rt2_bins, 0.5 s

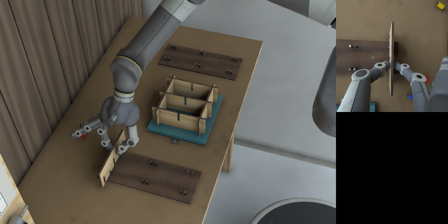R 691 237 927, 7 37 -92, 99 6 10, 5, tips 0 -16 176, 30 125 157, 0 12 178, -30 125 157. Base. Camera 131 965 2083, 30 -59 -74, -91 -42 -3

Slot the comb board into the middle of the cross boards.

0 128 128 141 128 128 128 255 128 145 119 128 122 133 128 102 112 128 122 133 128 128 128
